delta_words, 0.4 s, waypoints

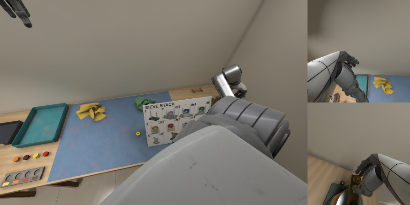R 545 601 532, 0 100 0, 100 0 -6, 35, tips 14 25 134, 25 76 136, 7 77 136, -12 76 132. L -396 114 427, 0 100 0, 69 0 -73, 104, tips 9 10 133, 25 -112 135, 6 -113 135, -11 -113 131. Base. Head -43 52. Camera 783, 0 79 62, 100 0 0

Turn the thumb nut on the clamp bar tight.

R right 1 near 2 ccw 32 open 1t500500500i500500500m500500500r500500500 L up 1 near 2 tipaway 0 B500500500
